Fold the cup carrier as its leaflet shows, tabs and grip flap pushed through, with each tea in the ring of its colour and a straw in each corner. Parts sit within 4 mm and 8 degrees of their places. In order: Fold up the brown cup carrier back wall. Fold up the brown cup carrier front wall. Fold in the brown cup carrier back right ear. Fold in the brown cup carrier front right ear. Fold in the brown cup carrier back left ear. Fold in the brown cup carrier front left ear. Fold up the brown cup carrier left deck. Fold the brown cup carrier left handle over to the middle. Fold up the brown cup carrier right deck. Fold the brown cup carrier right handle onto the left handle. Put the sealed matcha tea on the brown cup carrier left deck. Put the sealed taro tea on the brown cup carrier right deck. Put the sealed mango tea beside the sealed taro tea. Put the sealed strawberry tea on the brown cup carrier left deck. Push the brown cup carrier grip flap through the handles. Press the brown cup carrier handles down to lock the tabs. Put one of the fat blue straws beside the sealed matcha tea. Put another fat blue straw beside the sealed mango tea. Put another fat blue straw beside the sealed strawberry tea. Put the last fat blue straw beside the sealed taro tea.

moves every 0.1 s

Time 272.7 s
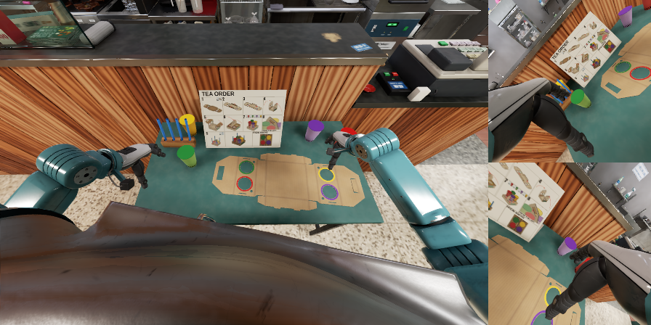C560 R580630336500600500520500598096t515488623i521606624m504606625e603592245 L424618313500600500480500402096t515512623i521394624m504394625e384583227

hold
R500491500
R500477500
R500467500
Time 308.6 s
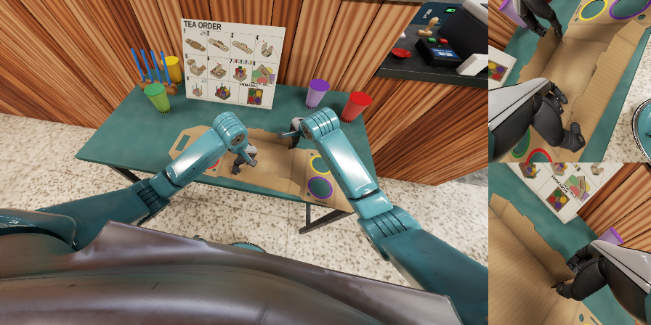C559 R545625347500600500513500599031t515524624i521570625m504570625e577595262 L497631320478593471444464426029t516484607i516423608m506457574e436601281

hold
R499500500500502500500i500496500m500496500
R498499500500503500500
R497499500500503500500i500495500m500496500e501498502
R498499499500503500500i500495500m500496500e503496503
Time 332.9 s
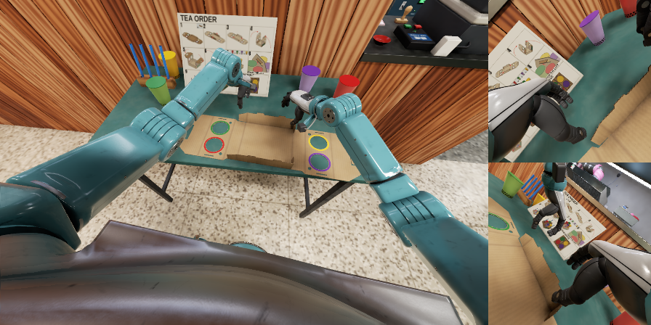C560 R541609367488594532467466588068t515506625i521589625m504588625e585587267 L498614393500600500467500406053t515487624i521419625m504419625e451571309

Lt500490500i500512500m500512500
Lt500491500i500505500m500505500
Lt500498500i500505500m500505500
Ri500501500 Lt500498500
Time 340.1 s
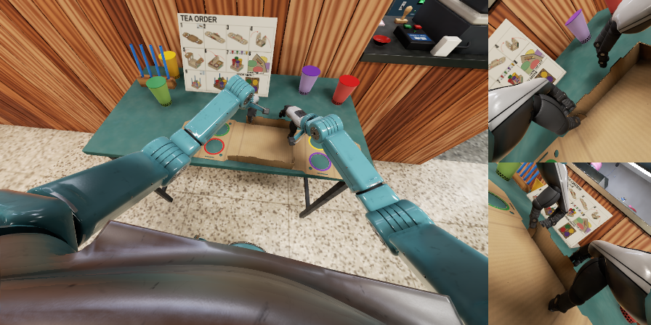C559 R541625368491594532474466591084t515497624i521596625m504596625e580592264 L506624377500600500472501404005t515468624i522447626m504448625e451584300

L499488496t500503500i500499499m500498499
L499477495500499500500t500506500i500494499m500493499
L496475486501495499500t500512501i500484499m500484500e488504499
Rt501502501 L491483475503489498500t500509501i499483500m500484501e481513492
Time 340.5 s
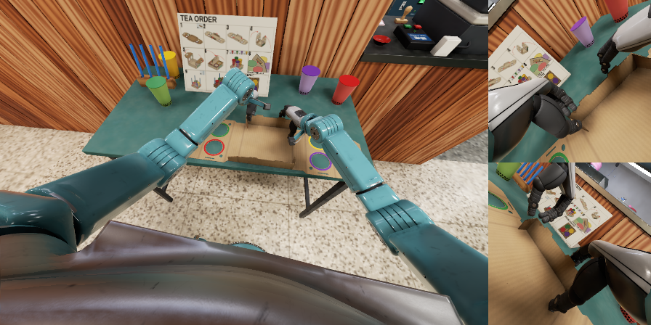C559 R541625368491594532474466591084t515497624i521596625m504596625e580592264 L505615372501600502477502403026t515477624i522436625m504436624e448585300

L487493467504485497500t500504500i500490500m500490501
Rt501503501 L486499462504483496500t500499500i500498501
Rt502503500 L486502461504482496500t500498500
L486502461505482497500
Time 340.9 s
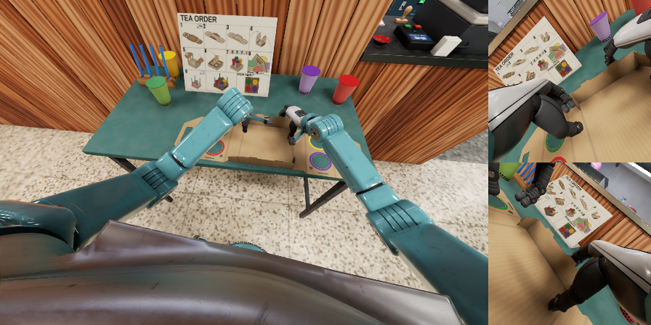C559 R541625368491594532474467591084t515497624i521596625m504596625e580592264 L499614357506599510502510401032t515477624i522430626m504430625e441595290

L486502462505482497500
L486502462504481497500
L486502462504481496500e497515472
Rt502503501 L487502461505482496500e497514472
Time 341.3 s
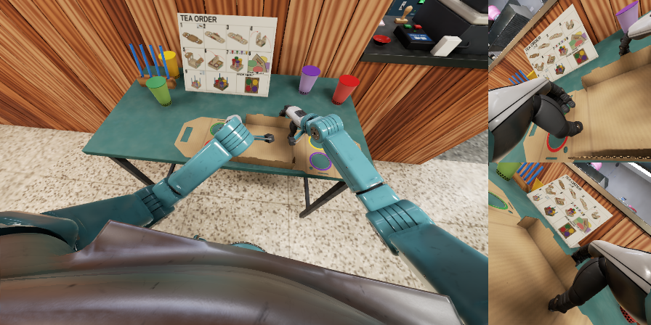C559 R541625368491594532474467591084t515497624i521596625m504596625e580592264 L493614340508598519529516406032t515477624i522430626m504430625e439603277

L486502461505482497500e498513472
Rt502504501 L487503461504481497500e500511471
L487506462504482497500e500510470
L488512465504484497500e497509470
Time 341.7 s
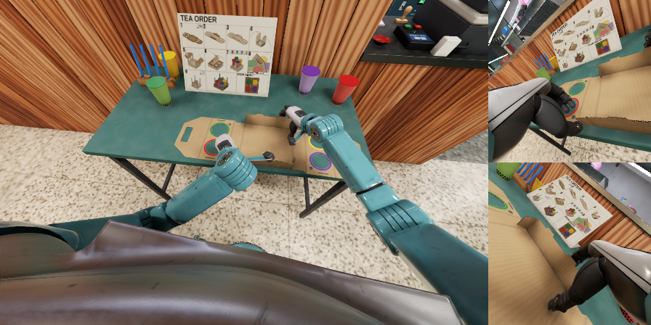C559 R541625368491594532474467591084t515497624i521596625m504596625e580592264 L487616324507596528553520418032t515477624i522430626m504430625e438608265

L492522478503489498500
L497530493
L501528505
L502520512
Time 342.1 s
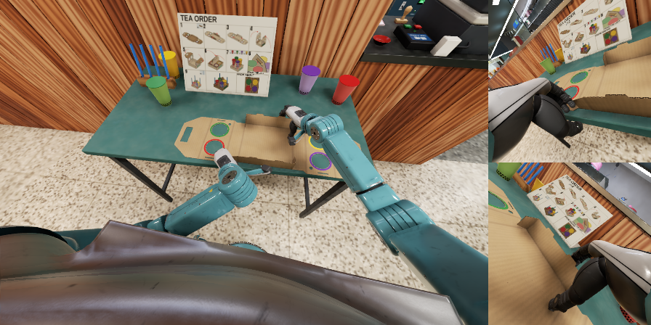C559 R541625368491594532474467591083t515497624i521596625m504596625e581592264 L486626322506595531559521422032t515477624i522430626m504430625e435610257

L503509517498504502500
L503502519496509503500
L503498518495513504500e494495520
L504497515494516505500e491494520
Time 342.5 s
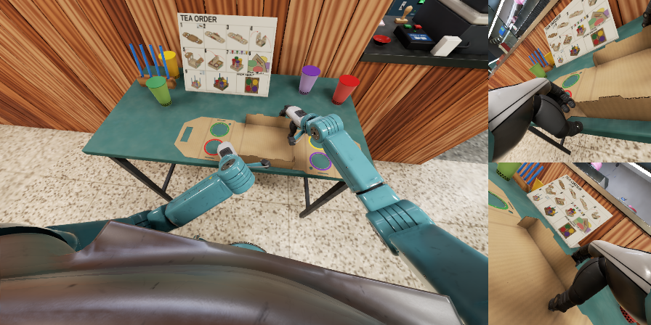C559 R541625368491594532474467591083t515498624i521596625m504596625e581592264 L487627328505597525549520415031t515477624i521431626m504430625e434609263

Rt502504500 L505497511494517505500e491494517
L505497508493517505500i499499499
L505497507493517504500
L506497506493518504500i499499500
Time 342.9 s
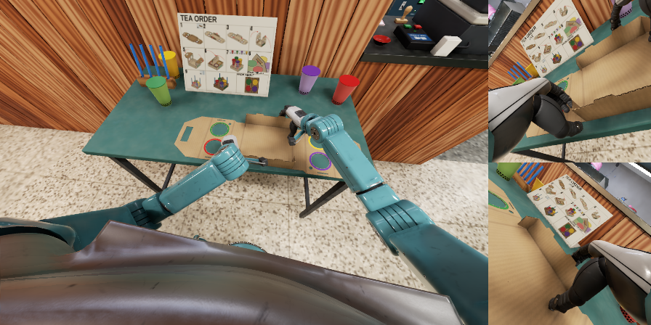C559 R541625368491594532474467591083t515498624i521596625m504596625e581592264 L489626331503599513522512403032t515477624i520430625m504430625e431606270

L507497504493518503500
L507497503493517503500
L510497500493517502500i501500500
L511497497493517502500
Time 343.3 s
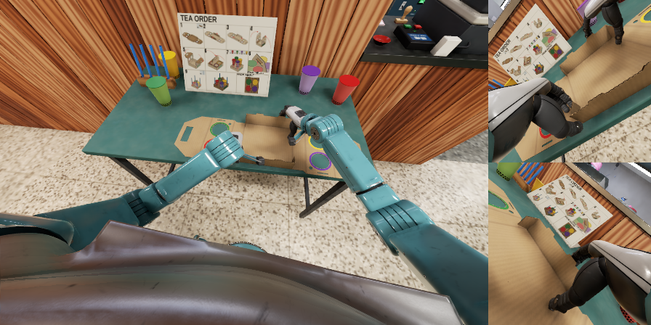C559 R541625368491594532474467591083t515498624i521596625m504596625e581592264 L493625331501600503495503400032t515477624i521430625m504430625e430604275

Rt501503501 L508498497496511501500
hold
hold
hold
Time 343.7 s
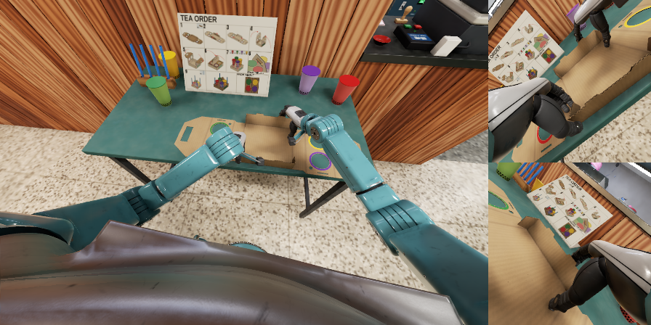C559 R541625368491594532474467591083t515498624i521596625m504596625e581592264 L494624331500600501489501401032t515477624i521430625m504430625e430603277

L502501500499499500500t500498500i500499500m501502500
L503501499t500496500m501504500
Rt502503501 L504501499t500496500m500504500
L504500498500499500500t500496500m500504500
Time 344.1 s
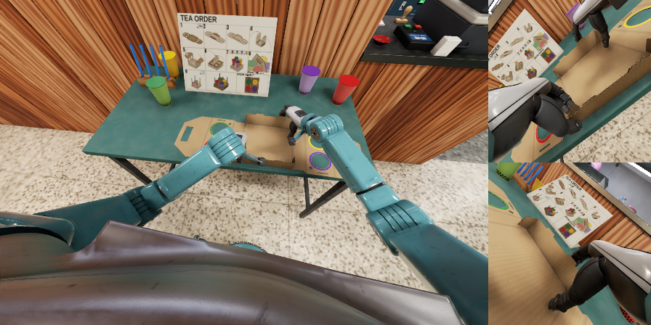C559 R541625368491594532474467591083t515498625i521596625m504596625e581592264 L495624330500600500490500401027t515473624i521429625m504434625e431603277

L505500498t500496500m500504500
L505500499m500504500
L504501499500499500500t500497500i500499500m500504500
L504501499t500497500m500504500
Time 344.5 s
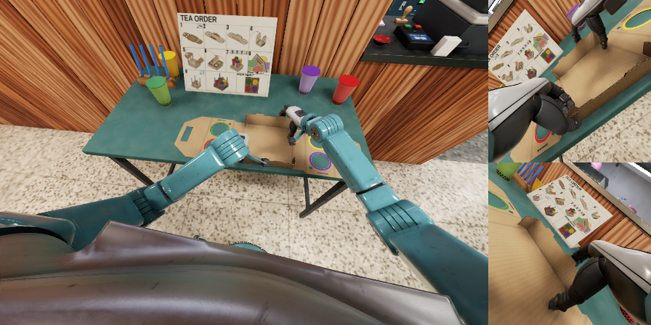C559 R541625368491594532474467591083t515498625i521596625m504596625e581592264 L497624329500600500491500400021t515469624i521428625m504439625e433603276

Rt502502501 L504500498500499500500t500497500m500504500
L504500498t500497500m500504500
Lt500496500m500499500
Rt501502500 Lt500496500
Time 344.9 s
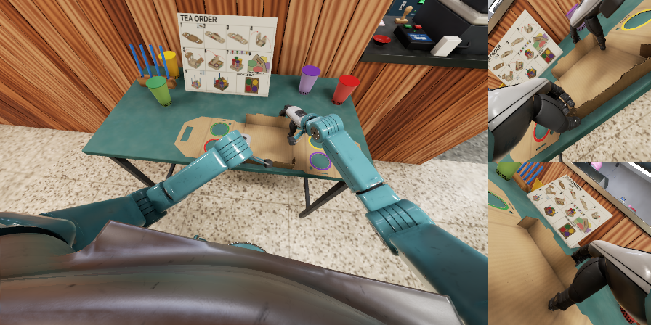C559 R541625368491594532474467591083t515498625i521596625m504596625e581592264 L498624328500600500492500400017t515466624i521428625m504441625e434604276

Lt500499500i500501500m500501500
Lt501497499i500504500m500505499
Lt501496498
Lt501495498i500504499m500505498
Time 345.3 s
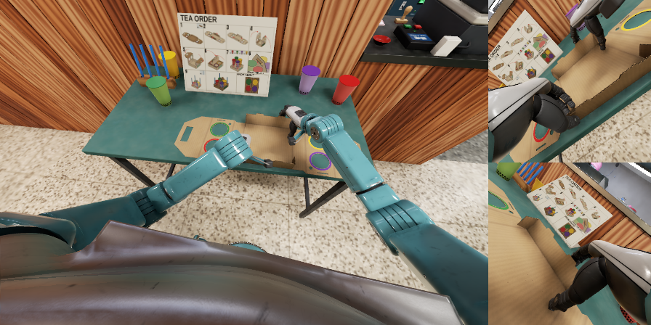C559 R541625368491594532474467591083t515498625i521596625m504596625e581592264 L498624328500600500492500400012t515464624i521431625m504443625e434604276

Rt502502500 Lt501495499m500504499
hold
Li500501500
Lt500496499
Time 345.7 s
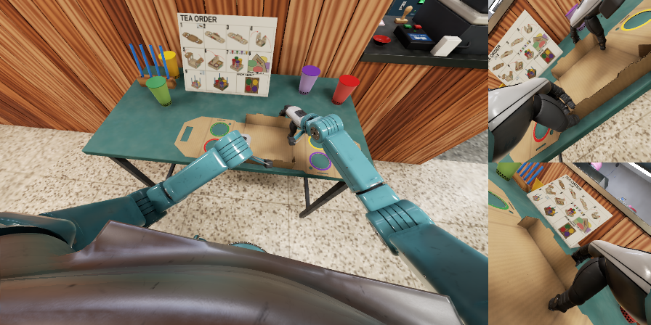C559 R541625368491594532474466591083t515498624i521596625m504596625e581592264 L498624328500600500492500400008t515462624i521434624m504445625e434604276

Lt500496499i500501500m500503499
hold
Rt501502500 Li500501500
hold
hold
Lt501496499
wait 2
L501500503t500498499m500502499e499498504
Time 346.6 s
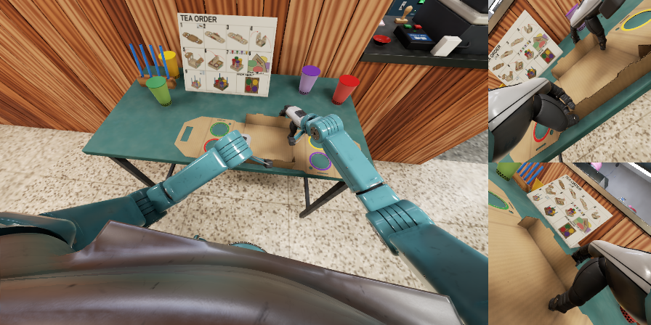C559 R541625368491594532474466591083t515498624i521596625m504596625e581592264 L498624328500600500492500400007t515462624i521435624m504445625e434604276

L501500505t500501500m500501500
Rt501501501 L501500506i500499500m500499500
L501498505t500501500i500498500m500498500
L501488504t500501500i500497500m500497500
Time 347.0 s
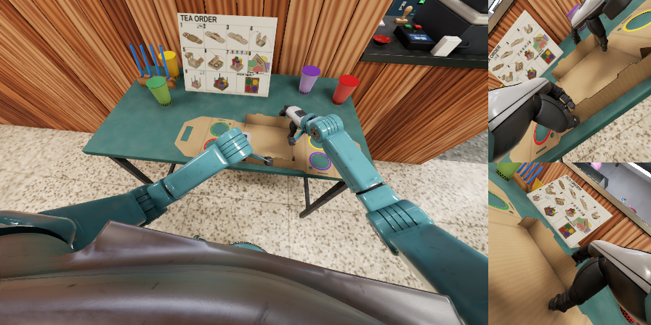C559 R541625368491594532474466591083t515498625i521596625m504596625e581592264 L499623330500600500492500400012t514465624i521434624m504443625e434603278

L499477506t500502500i500496500m500497500
L489479514500501500500t501511500i500491501m500488499
L477489524500502500500t501512500m500488500
Rt501501500 L468500532500502500500t501509500i500496501
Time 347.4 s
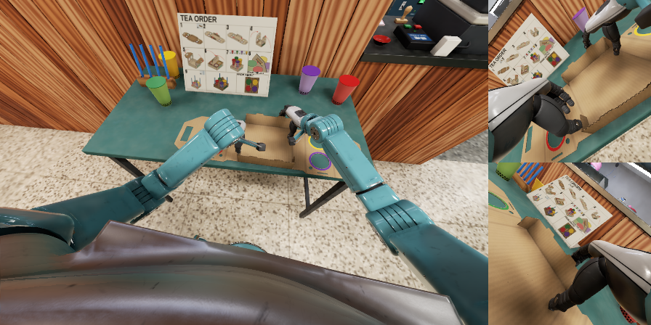C559 R541625368491594532474466591083t515498625i521596625m504596625e580592264 L492616338500600500490500401032t515475624i521425625m504432625e433600282

L463508535500503500500t500503500i500501500
L461511536500504500500i500503500
L461511536500503500500i500504500e470489505
L465510533500503500500i500504500
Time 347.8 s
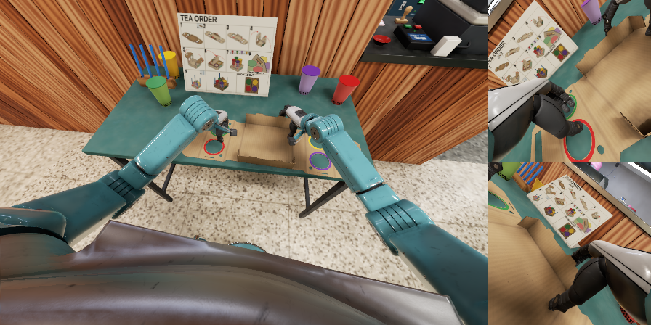C559 R541625368491594532474466591083t515498624i521596625m504596625e581592264 L478620351500600500486500401033t515477624i521428625m504430625e420597284

L470508528
L482505517
hold
hold
hold
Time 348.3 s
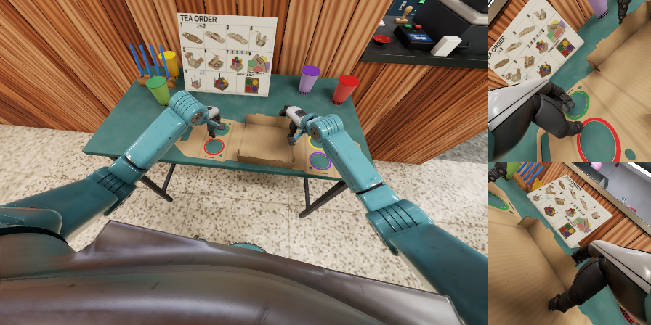C559 R541625368491594532474466591083t515498624i521596625m504596625e580592264 L470622358500600500484500401032t515477624i521430625m504430625e415594285

L501501500500501500500
hold
L500500501500500500500t500504501i500494501m501504498
Lt500514502i498483502m501517486
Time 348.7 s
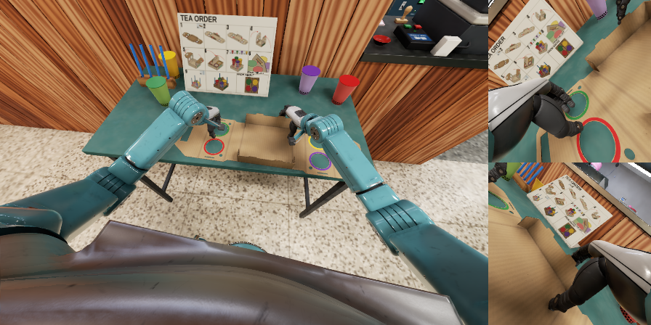C559 R541625368491594532474466591083t515498624i521596625m504596625e580592264 L470622358500600500483500401034t515479625i521427626m504433624e415594285

Rt502500500 Lt500526501i496475501m501523470
Lt500529498i495472497m501519461
Lt500522496i496481496m501510468
Lt500512497m501503483
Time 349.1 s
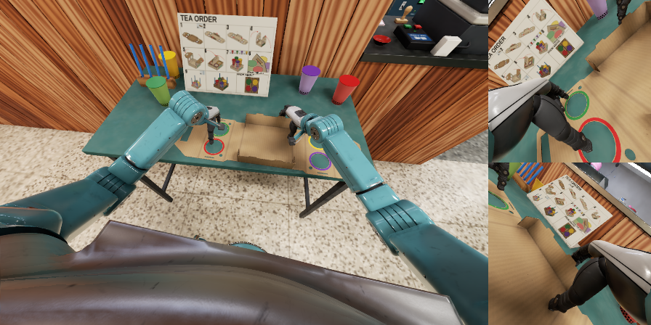C559 R541625368491594532474466591083t515498624i521596625m504596625e580592264 L470622358500600500483500401068t515509624i516396624m506456581e415594285

Lm501502493
Lm500500495
hold
Rt501501501
hold
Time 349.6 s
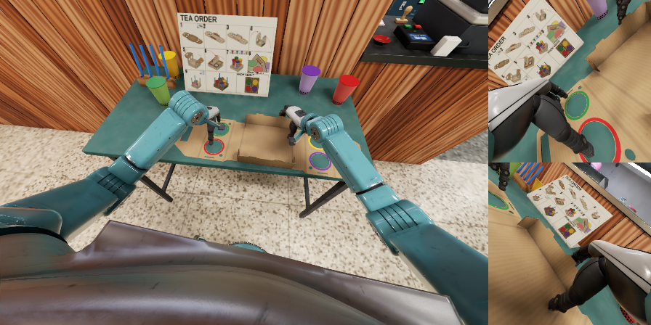C559 R541625368491594532474466590083t515498625i521596625m504596625e581592264 L470622358500600500483500401072t515512623i515395624m506457575e415594285

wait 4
Rt501500500
hold
hold
Rt501500499
hold
hold
hold
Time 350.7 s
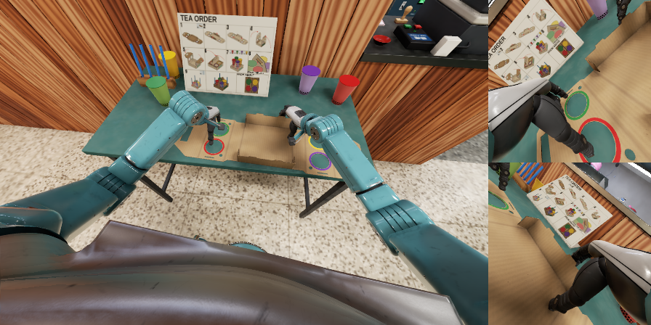C559 R541625368491594532474466591083t515498624i521596625m504596625e580592264 L470622358500600500483500401072t515512623i515395624m506457575e415594285

hold
hold
hold
hold
Rt502500501
hold
hold
hold
hold
hold
Rt501500500
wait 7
L500506501t500493502i500506502
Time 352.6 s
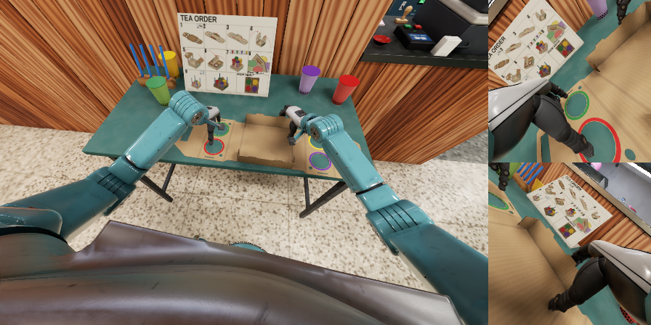C559 R541625368491594532474466591083t515498624i521596625m504596625e580592264 L470622358500600500483500401072t515512623i515395624m506457575e415594285

L500512501t500487502i500513502
L500514500t500485500i500517497
L500513500t500488497i500512495
L500508501t500491491i500510487
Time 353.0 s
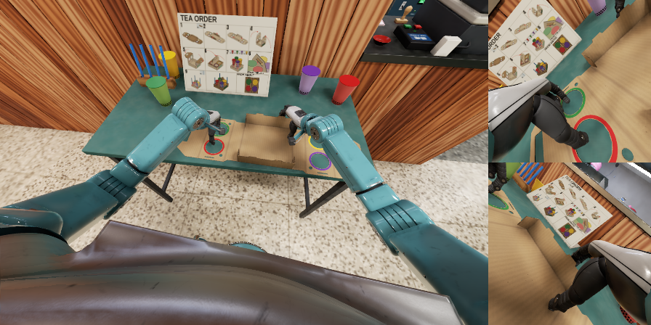C559 R541625368491594532474466591083t515498624i521596625m504596625e580592264 L470627358500600500483500401047t515496624i515413622m506457575e415595284

Lt501488483i501511485
Li501510489
Lt500492491i500503495
Lt500496497i500502499
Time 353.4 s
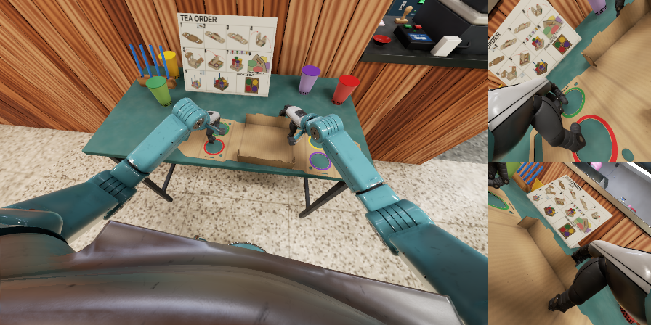C559 R541625368491594532474466591083t515498624i521596625m504596625e580592264 L470628358500600500483500401028t516483607i516424608m506457575e416595283

Lt499499500
Lt500498500i501505499m500500499
Li500501500m501500500
Lt501498499
L500501500
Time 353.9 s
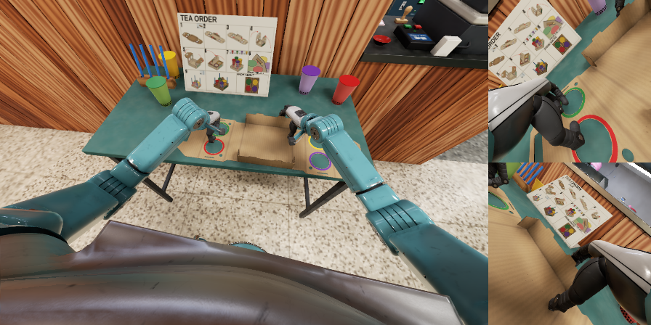C559 R541625368491594532474466591083t515498624i521596625m504596625e580592264 L470627359500600500483500401024t516481607i517427607m506457574e416595283

hold
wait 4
L500502501
L500511501
L501519501
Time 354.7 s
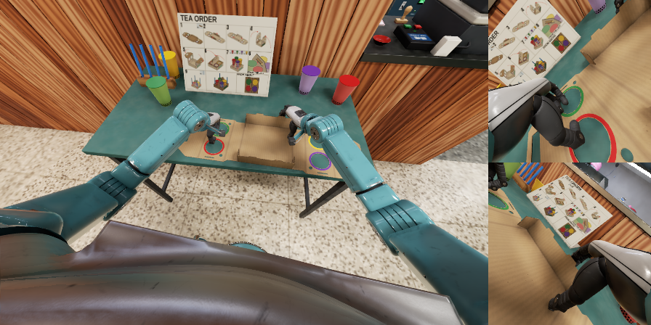C559 R541625368491594532474466591083t515498624i521596625m504596625e580592264 L470631359500600500483500401024t517480606i516426608m507457574e416596283

L501519500
L500514500
L499508500
hold
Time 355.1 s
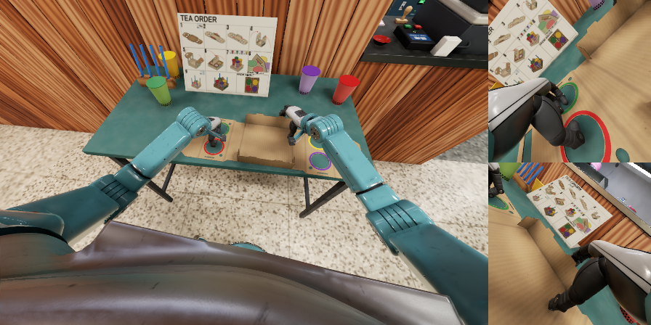C559 R541625368491594532474466590083t515498624i521596625m504596625e580592264 L470635359500600501483501401024t517480606i517427607m507457574e416597281

hold
Lt500496501i500504501
hold
Lt500497500i500505500
Lt501497500i501505500
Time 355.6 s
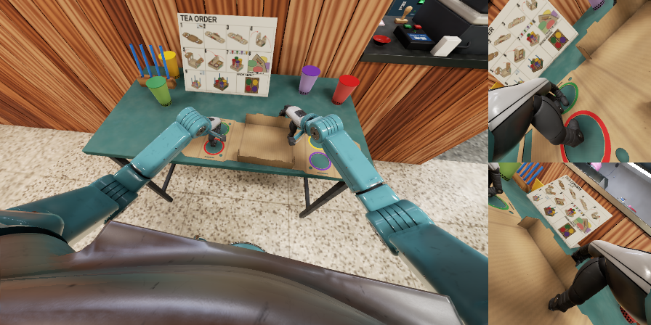C559 R541625368491594532474466590083t515498624i521596625m504596625e580592264 L470635359501600501483501401019t516477606i517430607m507457574e416597281

Lt501497500
Li501504501
Lt500497500i500504501
Lt501497500i500500501
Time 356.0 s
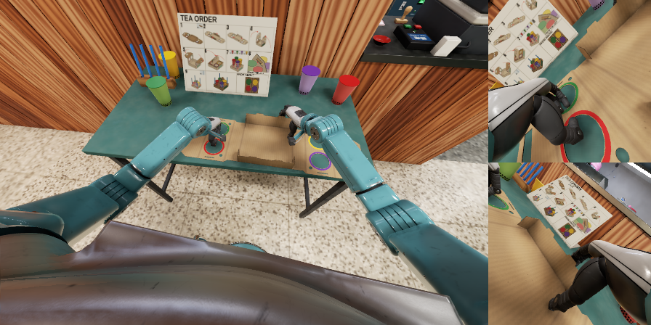C559 R541625368491594532474466590083t515498624i521596625m504596625e580592264 L470635359500600500483501401014t517474606i518435607m507457574e416597281

Rt501500499 Lt500496500
Lt501496500
Lt500499500i500502500m499500499
Lt500497498i500506498m500500497
Rt501500501 Lt501495497i501508497
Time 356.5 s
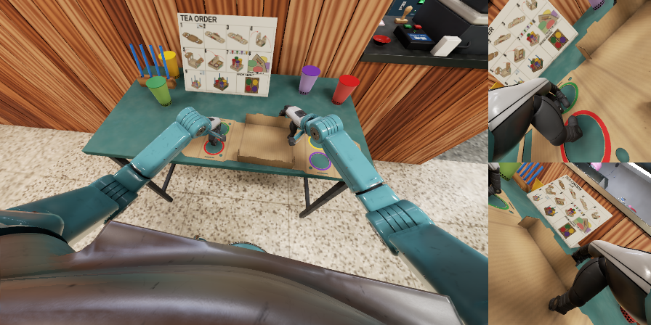C559 R541625368491594532474466591083t515498623i521596625m504596625e580592264 L470635359501600500483501401011t517472606i518435607m506456572e416597281

Lm500500497
Lm500500497
Lm500500497
Lm500500497
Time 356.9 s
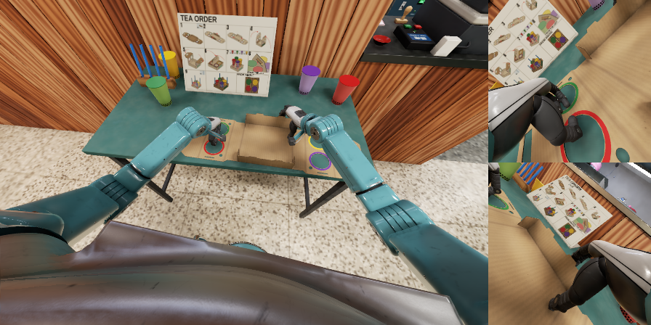C559 R541625368491594532474466591083t515498624i521596625m504596625e580592264 L470635359501600500483501401011t517472606i518435607m506456568e416597281

Rt501499500
Lt500495498m500500497
hold
L501495500500500501500m500500497
L503482500500500503500
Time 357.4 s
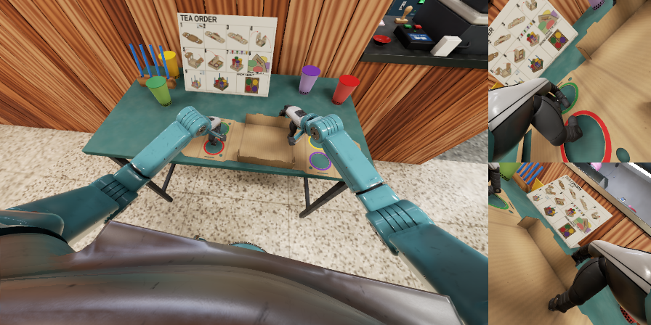C560 R541625368491594532474466591083t515497624i521596625m504596625e581592264 L470633358499600500483500401011t517472606i518435608m506456565e416597281

L509468500501500506500
L515462498502500511500m500499498
L521464497502500515500
Rt502500501 L524469497502500517500
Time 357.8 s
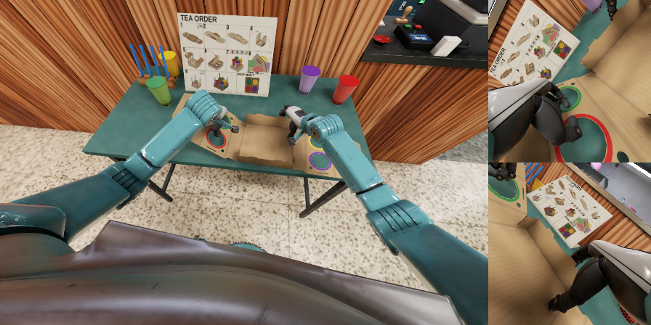C559 R541625368491594532474466590084t515497624i521596625m504596625e581592264 L474620358485599503483500401012t517472607i518435608m506456563e423594289

L526475496502500518500
L529480496503500518500
L531484495503500517500
L532488495503500516500
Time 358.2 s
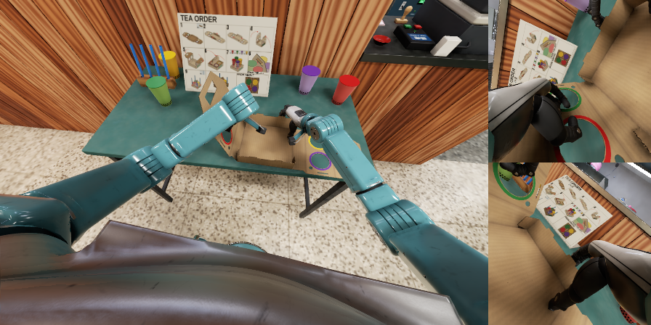C559 R541625368491594532474466590083t515498625i521596625m504596625e580592264 L486610356458591507484500401012t517472607i518435608m506455563e438589297

Rt502499499 L520494497501500510500e523489509
L499501501499501499500
Rt501499499 L482507504498500491500
L476510504498500487500
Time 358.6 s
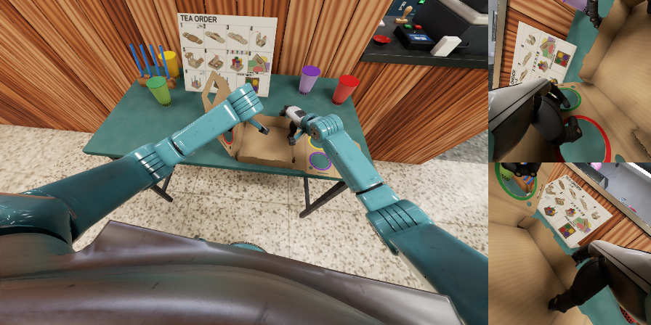C559 R541625368491594532474466590083t515498624i521596625m504596625e581592264 L485611356461592506484500401012t517472607i518435608m506455562e440588298

L477512504498500487500
L479513504498500488500
L484510503498500491500
L492505502499500495500
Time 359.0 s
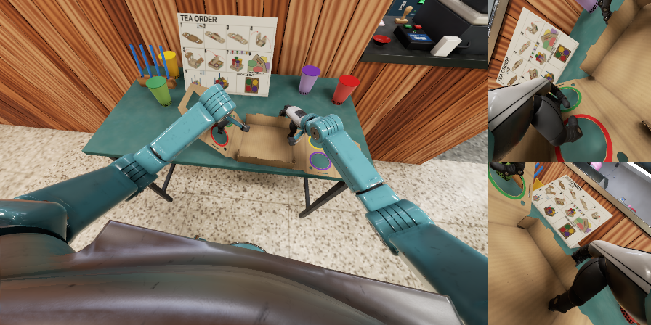C560 R541625368491594532474466590083t515497624i521596625m504596625e581592264 L478615357475597504483500401012t517472607i518435608m506455562e428591293

hold
hold
Lt501495498i501507497
Rt501500501 Lt501497502i500503504m500501504
Lt501507512i499489515m499501524
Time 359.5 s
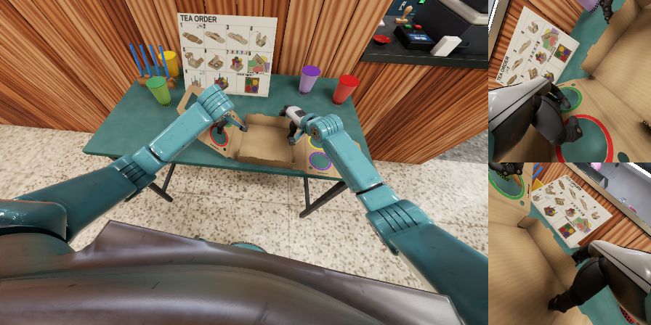C559 R541625368491594532474466590083t515498624i521596625m504596625e580592264 L477615357476597504483500401011t517472609i517436611m506457565e427592293

Lt497524517i501470517m498479552
Lt497537513i503462510m498445556
Lt500528505i504475502m499444536
Lt500517499i503487498
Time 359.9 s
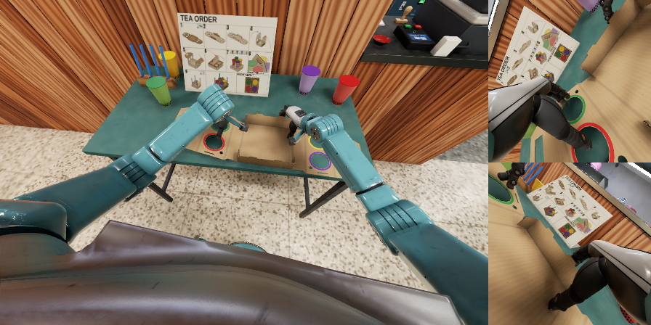C559 R541625368491594532474466591083t515498625i521596625m504596625e580592264 L477615357476597504483500401089t516506625i520397625m504407626e427592293

Lt500508498m500483500
Rt501499499 Lm500490499
hold
hold
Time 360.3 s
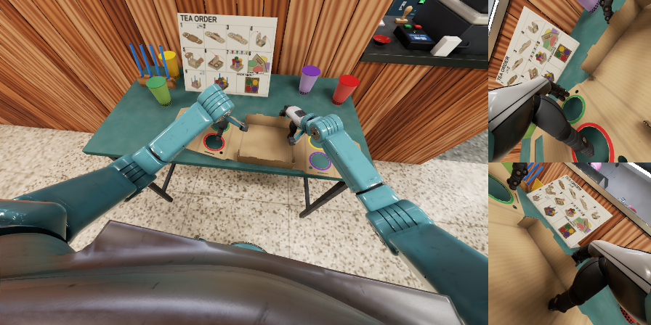C559 R541625368491594532474466591083t515498624i521596625m504596625e580592264 L478615357476597504483500401096t515512623i521394624m504394625e427592293

hold
hold
hold
hold
hold
hold
Rt501500501
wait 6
Rt501499499
hold
